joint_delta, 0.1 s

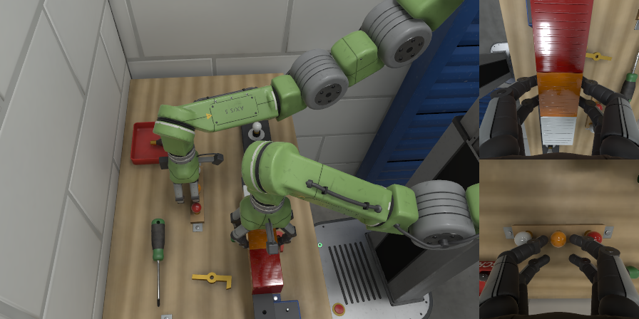R joints -10 30 21 41 143 112 67, 620 -100 40, 0 0 -100, 7 100 0, 32, tips 18 -24 147, 18 24 147, -18 24 147, -18 -24 146. L joints -15 -12 62 66 114 155 -56, 476 91 141, 0 0 -100, 100 -8 0, 52, tips 18 34 146, 18 -34 146, -18 -34 146, -18 34 146. Torso joints 805. Base. Camera 582 393 881, -10 -55 -83, -99 16 2

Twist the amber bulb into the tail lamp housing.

R500499497501503494503478t500512500i500488500m500488500r500512500 L500499502500499501499485t500479495i500530490m500532489r500470490 B500500500
